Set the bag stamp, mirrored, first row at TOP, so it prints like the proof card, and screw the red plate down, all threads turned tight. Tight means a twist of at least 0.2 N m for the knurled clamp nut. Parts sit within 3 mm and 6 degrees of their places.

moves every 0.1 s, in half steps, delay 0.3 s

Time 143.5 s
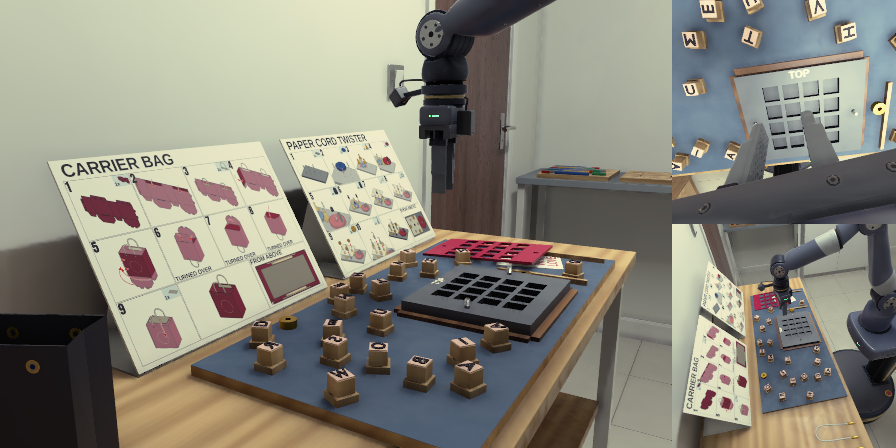C512 R539537481501600500541500591033e596436430

R409590534501490501500
R434570525500492503500
R459544516
R483518509
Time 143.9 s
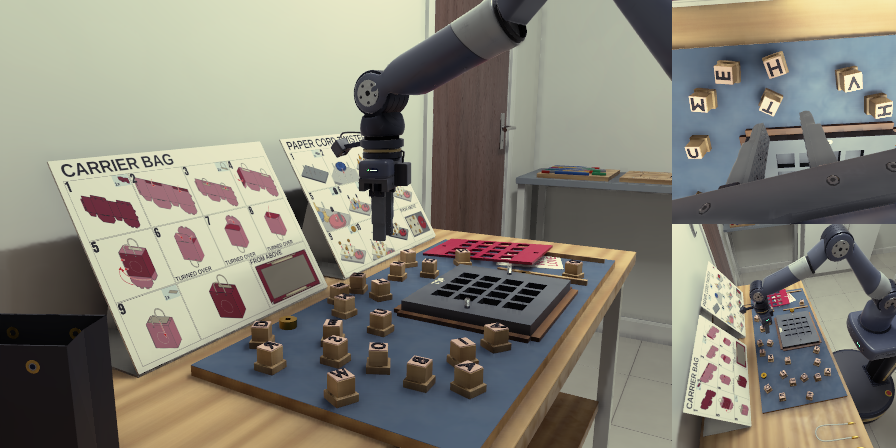C512 R516557490501600500534500594033e576454443

hold
R501498501
hold
hold
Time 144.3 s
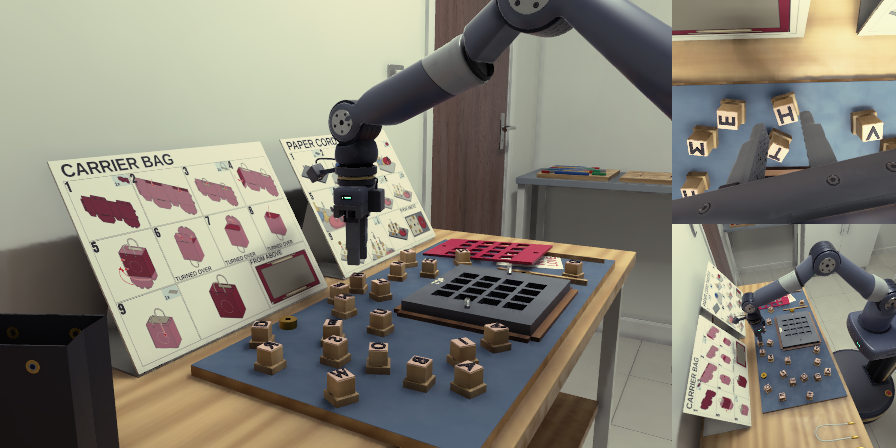C512 R508566493500600499531501595033e567466448

R501502501
R501508501
R501516501
R501524501501502499500
R501530501
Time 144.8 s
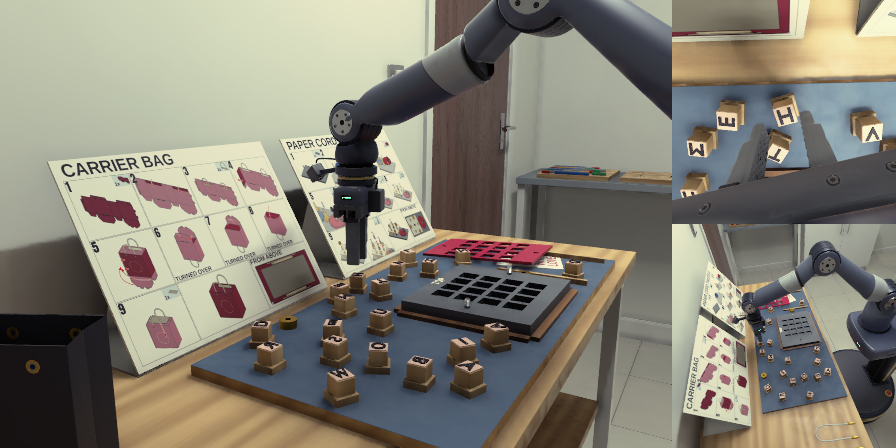C512 R508566493500600500531500595033e567467448

R500530500
R500524500
R503514500
R503506500
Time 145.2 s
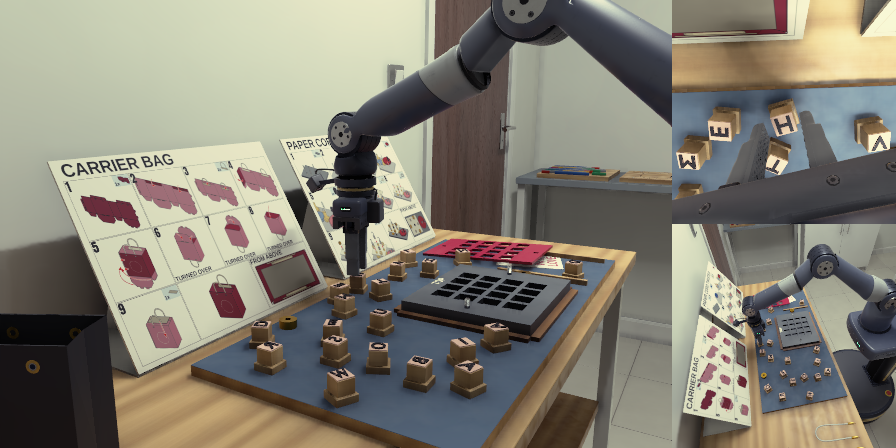C512 R508572493501600500532500595033e566470449

hold
hold
hold
hold
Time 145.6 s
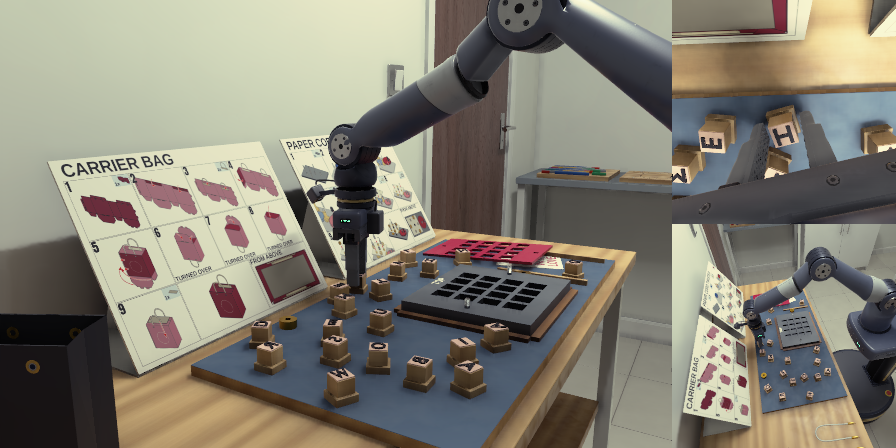C512 R508576493500600500532500595033e565472450

hold
R503496497
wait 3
R503498500500500500466
hold
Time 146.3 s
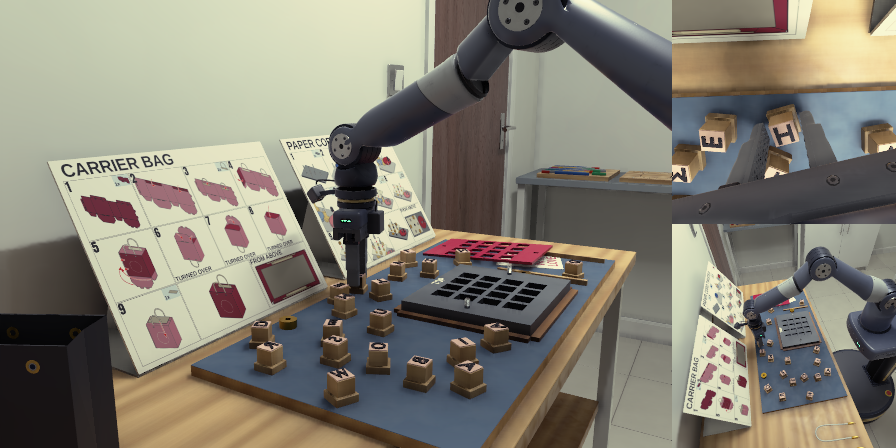C512 R508575493500600500532500595033e565471450

hold
hold
hold
hold
R511490500
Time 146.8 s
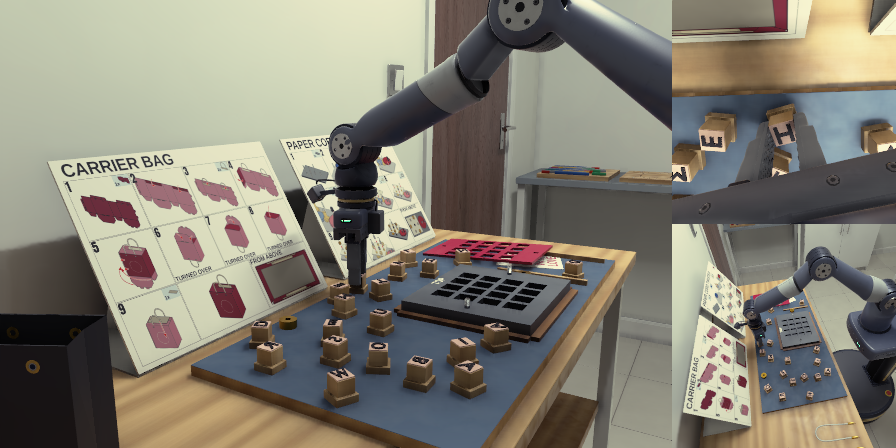C512 R508575493501600500532500595022e565471450

R528476502499504501500
R557454505499508501500
R591434507500514500500
R615436508500516500500
R623458508500518500500
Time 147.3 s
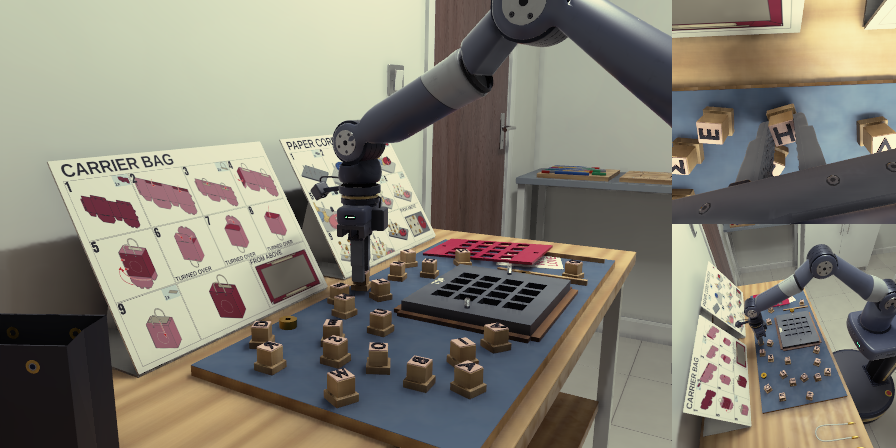C512 R511573493500600500533500594022e567468450

R626482508500518500500
R623502508500518497500
R602518507500516497500
R571526504500510500500
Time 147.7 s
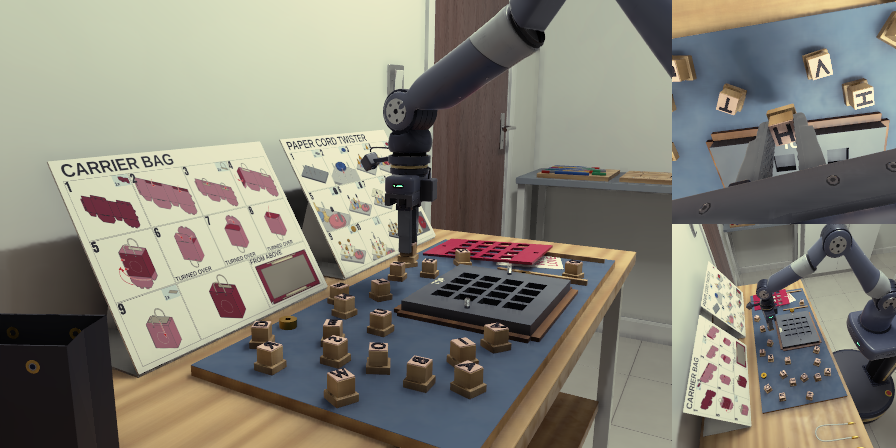C512 R533561495499600500544500590022e582452447

R540524502500506500500
hold
hold
hold
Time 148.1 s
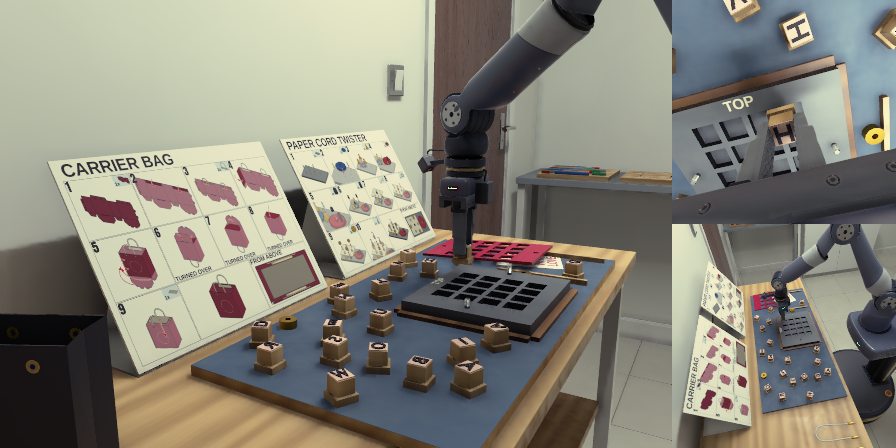C512 R555564497499600500554500584022e592447448

R501500499
R501502499
R503506497503502500500
R503508497
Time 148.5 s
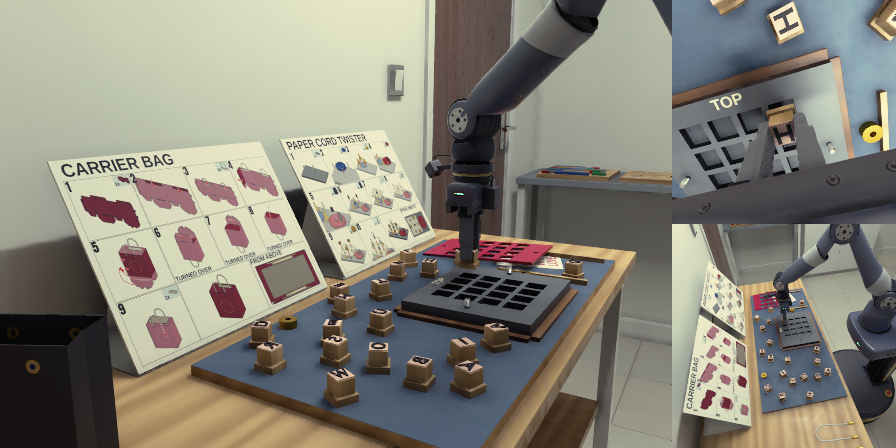C512 R557566497500600500555500584022e593447449

R501508499
R500510500
R500510500
R501510499
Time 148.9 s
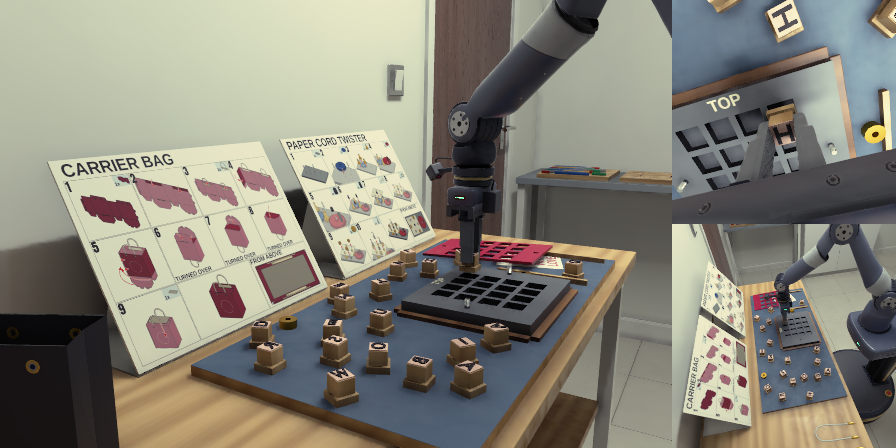C512 R557567497500600501556499583022e592447449

R503510500
R501510501
R501512499
R501508499
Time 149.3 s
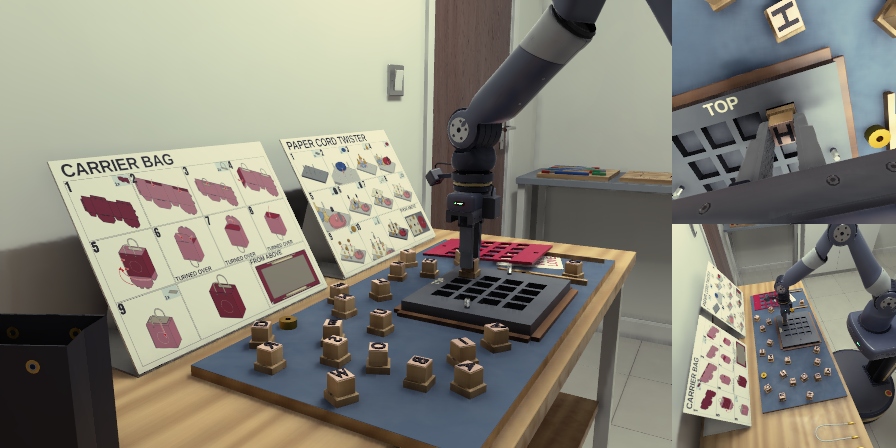C512 R557570497500600501556499583022e591448450

hold
hold
hold
R503498500500500500510
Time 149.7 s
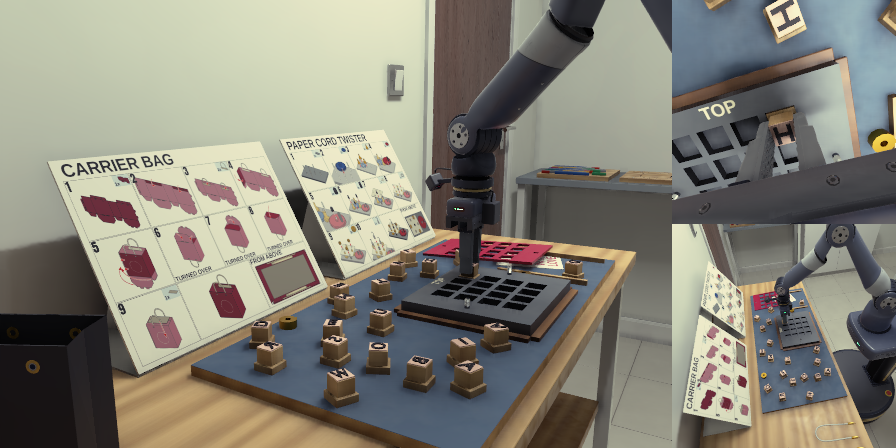C512 R557572497500600501556499583022e591450451

R503498500500500500506
hold
hold
R501492499
R501476499
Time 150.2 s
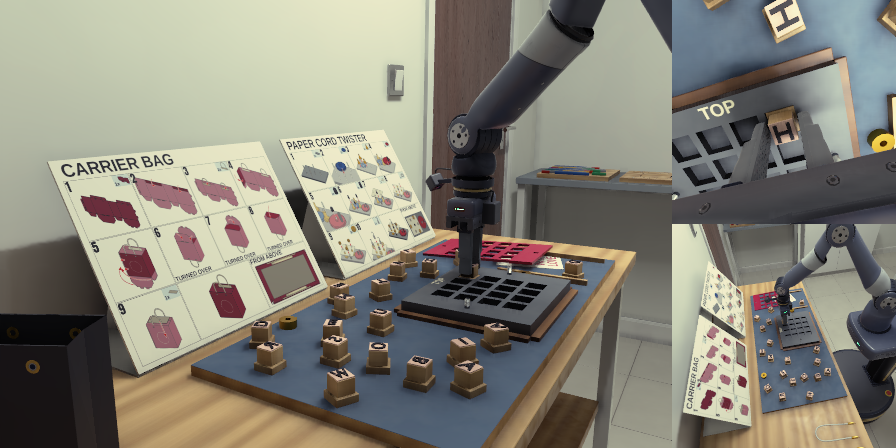C512 R557572497500600501556499583032e591450451

R501466499
R500466500
R500476489500496500500
R497486472500488500500
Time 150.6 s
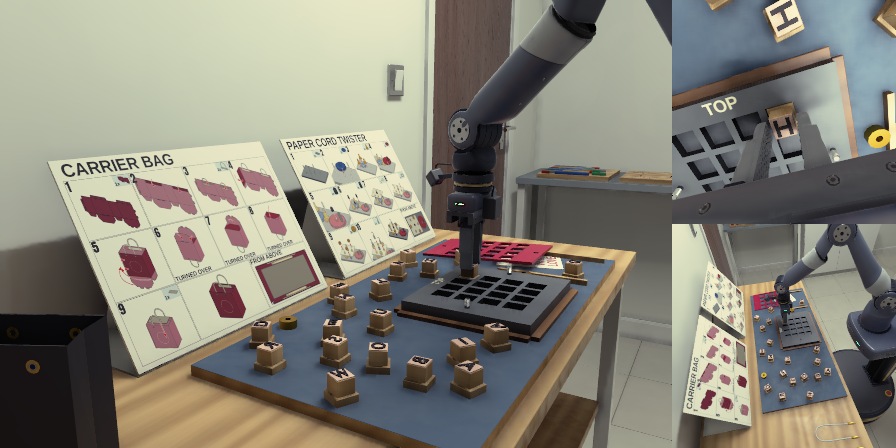C512 R557569497500600501556499583028e592448450

R495496442500476500500
R493500410500460500500
R491500383499450499500
R489498373497446500500
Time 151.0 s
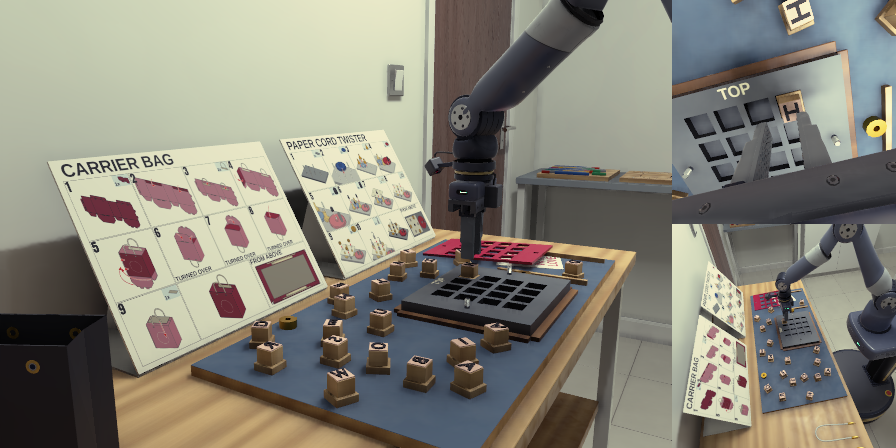C512 R557565492500600501550499587028e593445447

R491498371497444500500
R491500369497444500500
R489500373499446501500
R489502379499448501500
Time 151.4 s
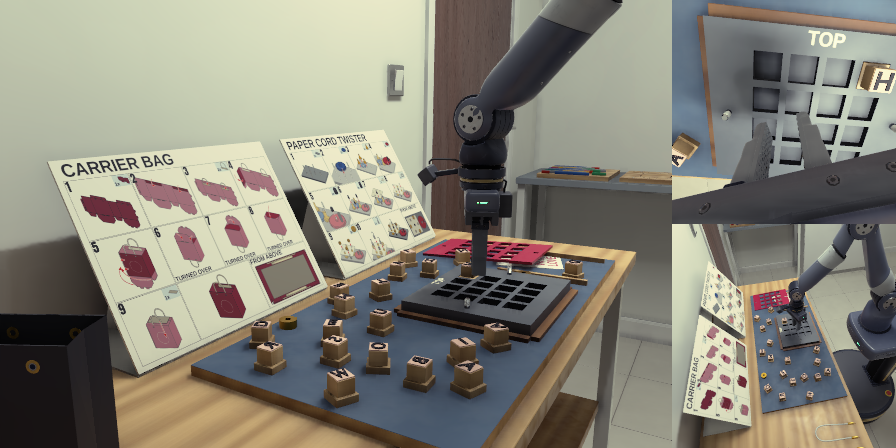C512 R554565467500600501514499599028e593439435

R492510395499454499500
R494520428499468499500
R495520462499484501500
R500510486499494501500
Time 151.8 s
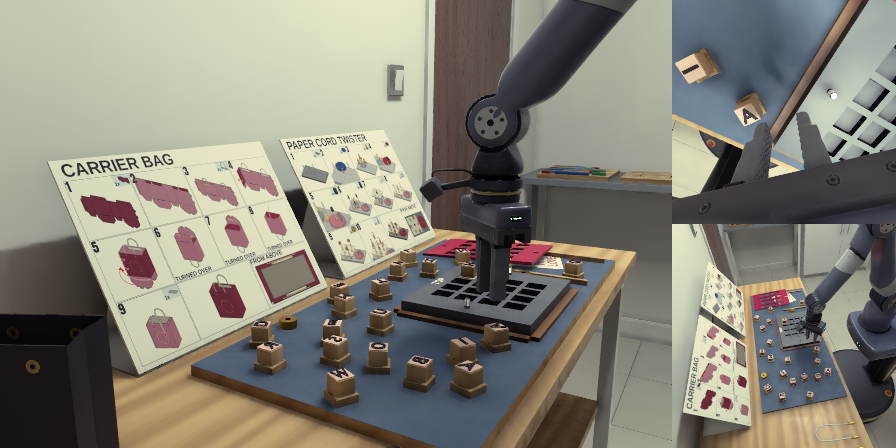C512 R552565440500600501474499597028e592435421

hold
hold
hold
hold
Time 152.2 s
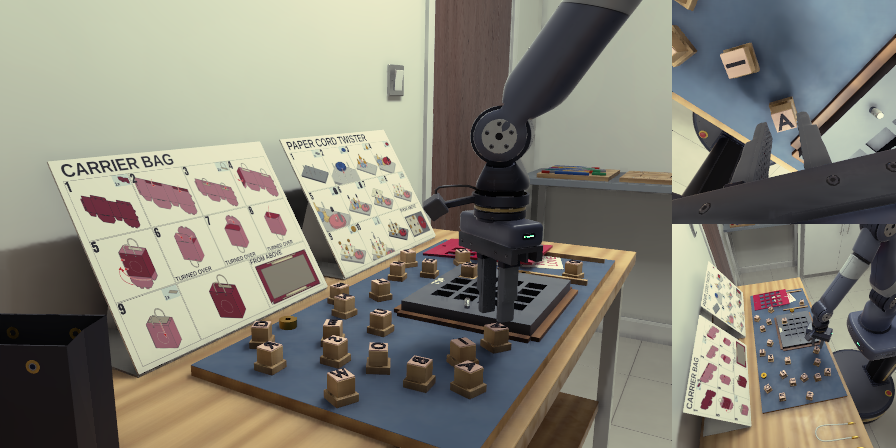C512 R551568432500600500463500593028e589435417

R499500501
hold
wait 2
R503510500500500500506
R506522500
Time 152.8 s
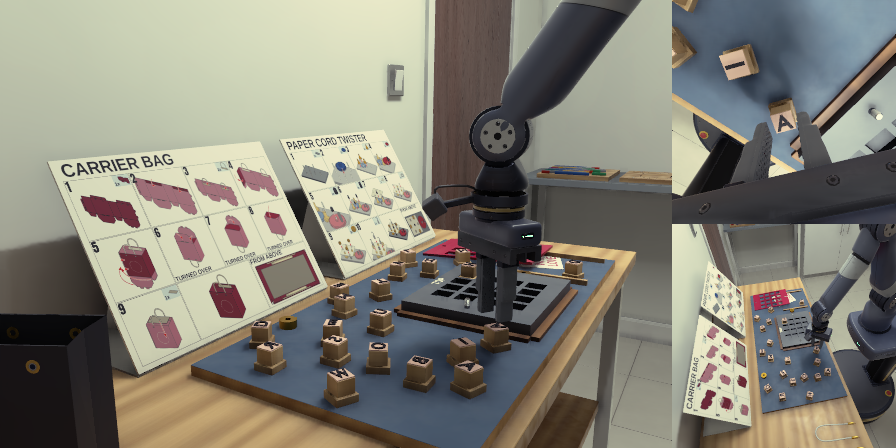C512 R551568432500600500463500593028e589435417

R504526499
R503526500
R501520501
R501512501
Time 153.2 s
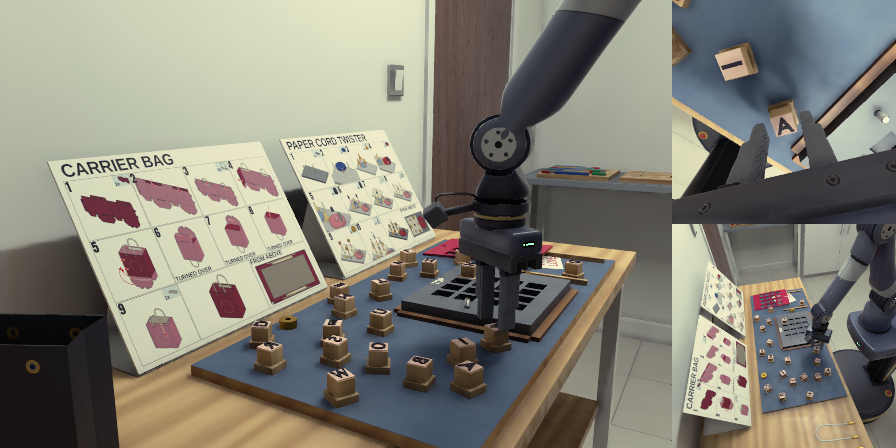C512 R552572432500600500463500593034e587437418

R500504500
hold
hold
hold
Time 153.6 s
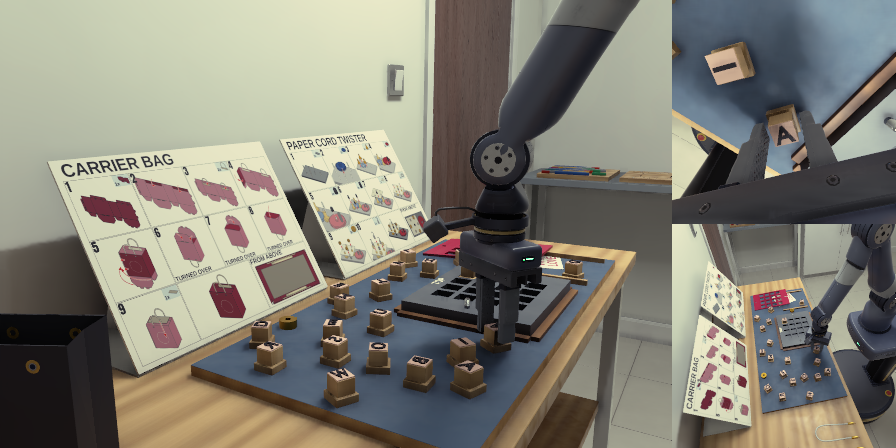C512 R552575432500600500463500593034e583439420

R503498500500500500466
hold
hold
hold
hold
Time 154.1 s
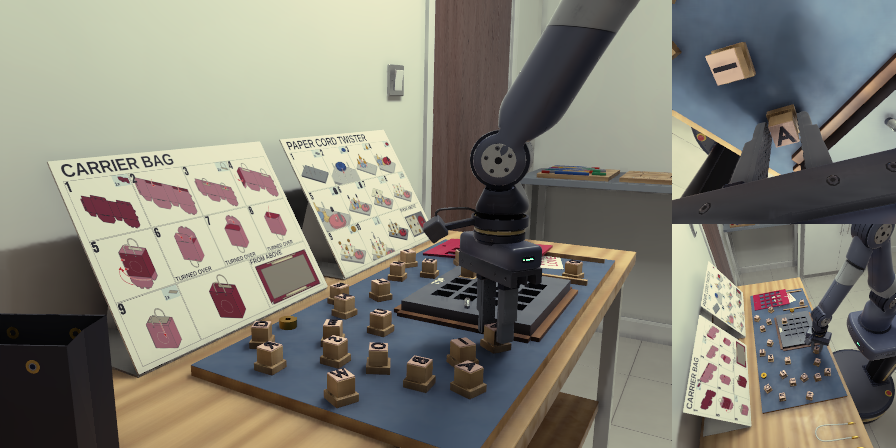C512 R552575432500600500463500593024e583439420

hold
R500492503
R502476507500504500500
R501456528500514500500
R501436559500528500500
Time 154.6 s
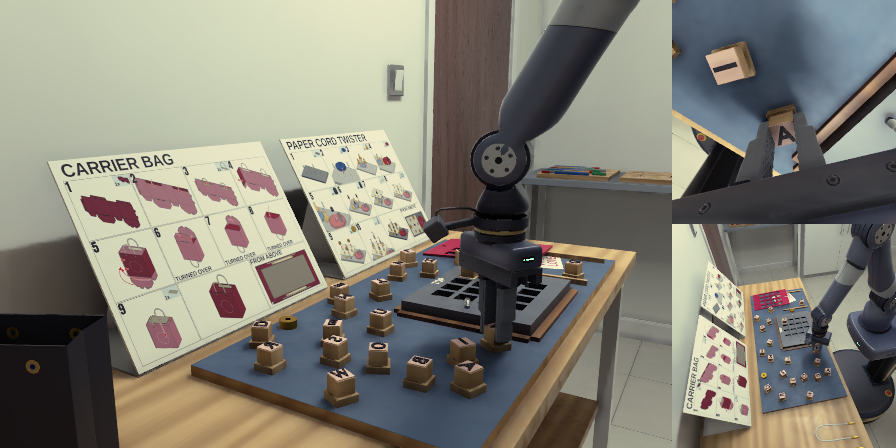C512 R552575432500600500463500593022e583439420

R502436590500544500500
R502456613500556500500
R502480624500560500500
R501492632501562499500
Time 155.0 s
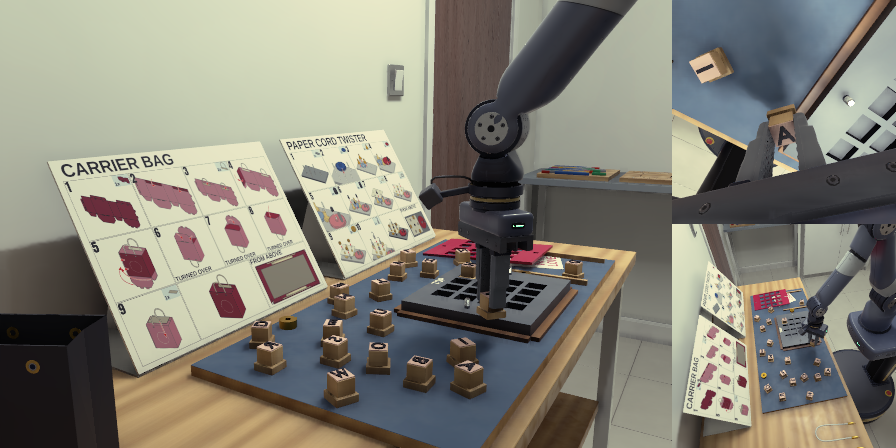C512 R551564442500600500478500598022e591435420

R501506629501562499500
R501518620501560499500
R502528602503550500500
R503534569503534500500
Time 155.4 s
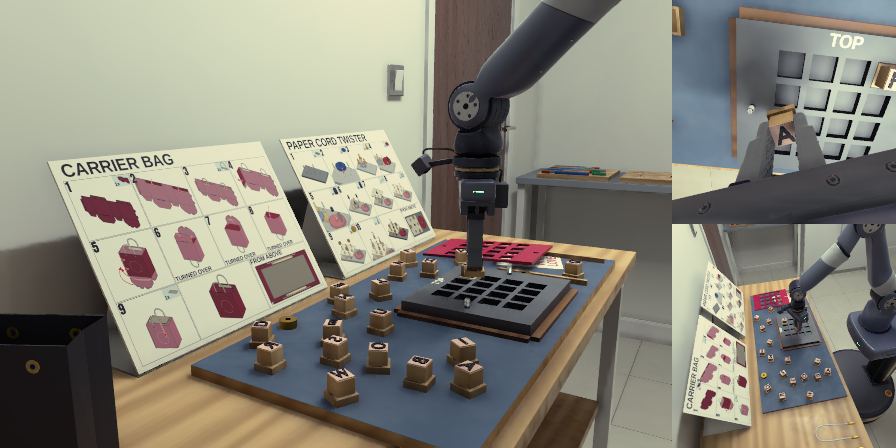C512 R551560469500600499524501597022e594437431

R501528537501518501500
R500512514500506500500
R501502501500502500500
hold
